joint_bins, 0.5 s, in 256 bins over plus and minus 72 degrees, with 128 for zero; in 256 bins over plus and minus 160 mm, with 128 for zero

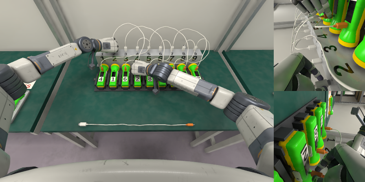R joints 52 29 -72 89 -146 26 143, 656 -4 75, 81 4 -59, -1 100 6, 0, tips 15 36 124, 17 57 125, 7 45 63, -10 43 56, -22 42 51. L joints 72 35 -85 68 -73 20 83, 767 141 135, 81 -2 -59, 0 100 -4, 5, tips 16 -32 124, 16 -58 125, 6 -45 62, -10 -43 56, -22 -42 51. Torso joints 705. Base. Head 0 55. Camera 120 0 605, 57 0 -82, 0 -100 0

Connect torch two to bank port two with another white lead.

135 128 122 123 145 128 124 0 128 128 128 128 128 128 128 128 128 128 128 128 128 128 128 132 123 126 118 132 139 136 0 128 128 128 128 128 128 128 128 128 128 128 128 128 128 128 128 128 128 128 128 128
